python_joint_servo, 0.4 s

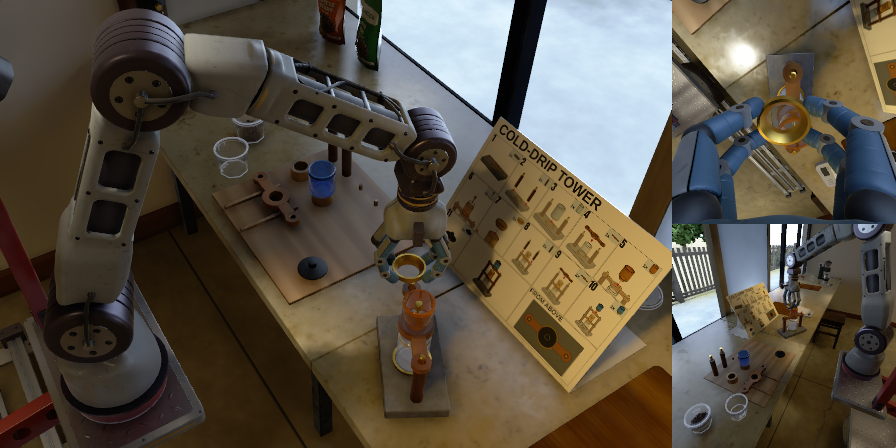R joints 21 15 105 0 60 9, 771 -175 225, -1 1 -100, 86 -51 -1, 36, tips 19 -26 146, 18 26 146, -18 25 146, -18 -25 146. Torso joints 315. Base. Camera 279 -761 1089, 36 60 -71, 85 -52 0
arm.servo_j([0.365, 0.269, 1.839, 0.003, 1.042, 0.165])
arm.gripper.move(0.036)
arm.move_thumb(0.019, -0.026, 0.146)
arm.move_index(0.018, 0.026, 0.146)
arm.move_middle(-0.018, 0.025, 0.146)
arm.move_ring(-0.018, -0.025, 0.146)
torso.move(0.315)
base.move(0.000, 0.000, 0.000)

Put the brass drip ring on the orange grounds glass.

arm.servo_j([0.451, 0.298, 1.820, -0.004, 1.032, 0.083])
arm.gripper.move(0.022)
arm.move_thumb(0.018, -0.011, 0.141)
arm.move_index(0.018, 0.004, 0.139)
arm.move_middle(-0.018, 0.003, 0.138)
arm.move_ring(-0.018, -0.003, 0.138)
